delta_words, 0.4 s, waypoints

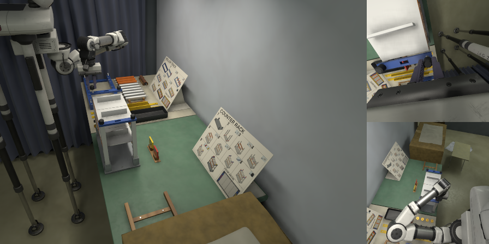R -451 581 1191, -1 100 -2, -92 -1 -40, 21. Base. Camera 908, 3 55 84, 100 -6 0

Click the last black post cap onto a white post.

R right 1 down 11 away 1 close 21 B500500500
